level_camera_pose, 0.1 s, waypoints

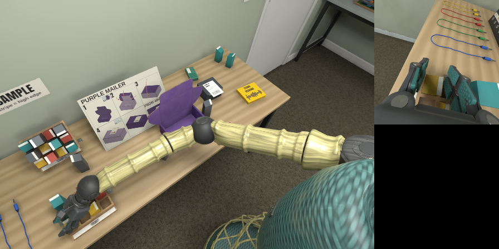R -453 971 162, -57 70 -43, -60 1 80, 47. Base. Camera 1053, 3 83 56, 100 -4 0
R387743290443570457440501580047 B500500500

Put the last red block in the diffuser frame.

R390734292444571458441501580047 B500500499
